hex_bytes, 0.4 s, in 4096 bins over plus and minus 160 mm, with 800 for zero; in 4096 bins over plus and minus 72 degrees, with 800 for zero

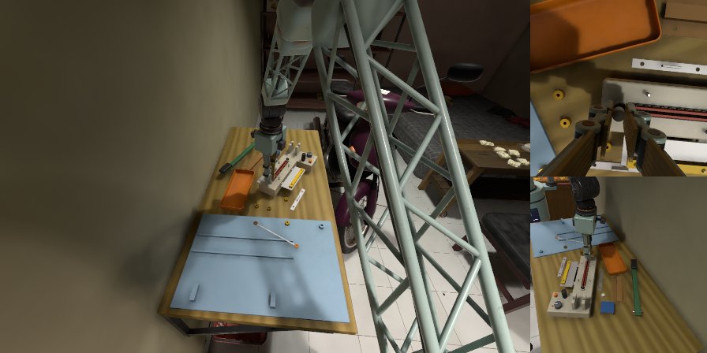R 21 655 722, 0 100 0, 53 0 85, 17. Camera 760, 0 68 74, 100 0 0

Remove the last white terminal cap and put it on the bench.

7E459C8428027FAB37FFF
